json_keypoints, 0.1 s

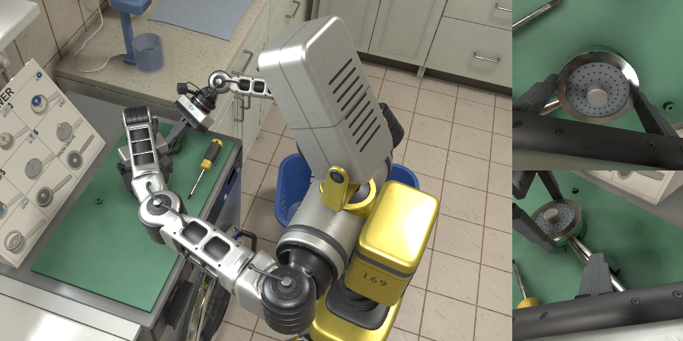R 567 -169 901, 34 75 -56, 91 -40 0, 0. L 547 -37 900, 0 0 -100, 51 86 0, 107. Base. Camera -58 604 1996, 26 -57 -78, -89 -46 3
{"right": {"points": [526.7, -259.7, 969.1, 557.8, -165.1, 901.4, 576.1, -173.2, 901.5]}, "left": {"points": [546.8, -37.4, 1020.4, 579.5, 17.6, 900.6, 514.7, -91.8, 900.2]}, "base": [0.0, 0.0, 0.000]}

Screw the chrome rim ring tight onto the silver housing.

{"right": {"points": [525.9, -259.4, 963.6, 555.9, -165.3, 894.7, 574.3, -173.4, 894.6]}, "left": {"points": [547.6, -37.6, 1020.5, 577.6, 12.3, 900.7, 516.9, -86.5, 900.4]}, "base": [-0.1, 0.0, 0.000]}
